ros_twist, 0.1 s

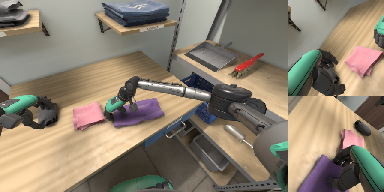R 448 45 820, 0 -4 -100, -3 100 -4, 44, tips 15 17 124, 21 76 126, 4 76 125, -13 76 122, -28 79 109. L 408 281 964, 14 -2 -99, -98 16 -15, 57, tips 15 -11 124, 21 -83 125, 4 -82 125, -13 -83 122, -28 -86 110. Base. Head -12 42. Camera 125 -17 1319, 65 -16 -74, -21 -98 2

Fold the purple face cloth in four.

right_twist: {linear: {x: 0.002, y: 0.003, z: -0.025}, angular: {x: 0.00, y: 0.00, z: 0.00}}
right_gripper: {position: 0.044}
right_thumb: {thumb_x: 0.000, thumb_y: 0.000, thumb_z: 0.000}
right_index: {index_x: 0.000, index_y: 0.000, index_z: 0.000}
right_middle: {middle_x: 0.000, middle_y: 0.000, middle_z: 0.000}
right_ring: {ring_x: 0.000, ring_y: 0.000, ring_z: 0.000}
right_little: {little_x: 0.000, little_y: 0.000, little_z: 0.000}
left_twist: {linear: {x: 0.000, y: 0.000, z: 0.000}, angular: {x: 0.00, y: 0.00, z: 0.00}}
left_gripper: {position: 0.056}
left_thumb: {thumb_x: 0.000, thumb_y: 0.000, thumb_z: 0.000}
left_index: {index_x: 0.000, index_y: 0.000, index_z: 0.000}
left_middle: {middle_x: 0.000, middle_y: 0.000, middle_z: 0.000}
left_ring: {ring_x: 0.000, ring_y: 0.000, ring_z: 0.000}
left_little: {little_x: 0.000, little_y: 0.000, little_z: 0.000}
cmd_vel: {linear: {x: 0.000, y: 0.000}, angular: {z: 0.00}}
head: {pan: 0.00, tilt: 0.00}
